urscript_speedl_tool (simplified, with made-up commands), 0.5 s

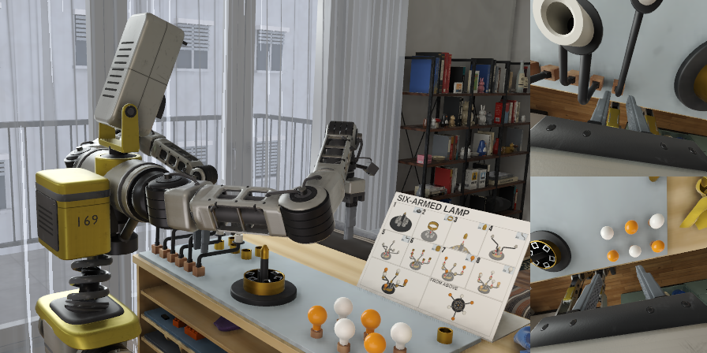R 167 346 1229, 0 100 0, 64 0 -77, 60. L -171 516 1612, -3 100 -2, 63 0 -78, 28. Base. Camera 613, 1 18 98, 100 -3 0

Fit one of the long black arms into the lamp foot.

right: speedl(in_tool([0.000, 0.000, 0.000, 0.00, 0.00, 0.00]), a=5)
right: rq_move(115)
left: speedl(in_tool([0.003, -0.001, 0.066, 0.00, 0.01, 0.00]), a=5)
left: rq_move(189)
set_base([0.000, 0.000, 0.000])
